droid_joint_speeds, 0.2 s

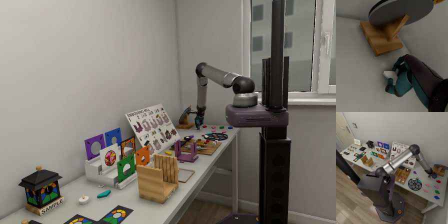R joints 50 72 -19 77 -36 -4 64, 343 -565 4, 0 0 -100, 23 -97 0, 13, tips 17 26 107, 17 65 108, 6 44 64, -10 41 57, -21 40 52. Torso joints 775. Base. Camera 258 1208 485, 18 -97 -18, -98 -17 -6

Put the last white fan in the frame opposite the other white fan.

[-0.18, -0.29, -0.31, 0.44, 0.00, -0.53, -0.16, 1.00, 0.001, -0.014, 0.004, 0.000, 0.010, 0.001, 0.000, 0.005, -0.004, 0.000, 0.000, 0.000, -0.002, 0.005, -0.001, 0.000, 0.000, 0.000, 0.00]
